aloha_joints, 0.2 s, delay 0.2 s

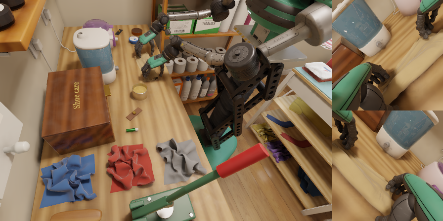R joints -2 30 -2 90 40 -49 -17, 458 -329 24, 3 0 -100, 97 25 3, 66, tips 15 6 124, 21 87 126, 4 87 126, -13 87 122, -28 89 109. L joints 46 -1 -88 66 9 -63 78, 445 -138 24, 3 0 -100, -99 16 -3, 65, tips 14 -7 124, 21 -87 125, 4 -87 125, -13 -87 122, -27 -89 109. Torso joints 440. Base. Camera 596 574 614, -21 -59 -78, -97 22 10
[0.810, -0.021, -1.540, 1.159, 0.153, -1.091, 1.360, 0.68, 0.014, -0.007, 0.124, 0.021, -0.087, 0.125, 0.004, -0.087, 0.125, -0.013, -0.087, 0.122, -0.027, -0.089, 0.109, -0.040, 0.532, -0.043, 1.573, 0.705, -0.856, -0.289, 0.69, 0.015, 0.006, 0.124, 0.021, 0.087, 0.126, 0.004, 0.087, 0.126, -0.013, 0.087, 0.122, -0.028, 0.089, 0.109, 0.440, 0.000, 0.000, 0.000]

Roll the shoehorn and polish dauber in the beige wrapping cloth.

[0.801, -0.029, -1.543, 1.136, 0.144, -1.075, 1.364, 0.68, 0.015, -0.007, 0.124, 0.021, -0.086, 0.125, 0.004, -0.088, 0.125, -0.013, -0.087, 0.122, -0.027, -0.089, 0.110, -0.036, 0.526, -0.049, 1.556, 0.704, -0.842, -0.296, 0.69, 0.015, 0.006, 0.124, 0.021, 0.087, 0.126, 0.004, 0.086, 0.126, -0.013, 0.087, 0.122, -0.027, 0.089, 0.110, 0.440, 0.000, 0.000, 0.000]
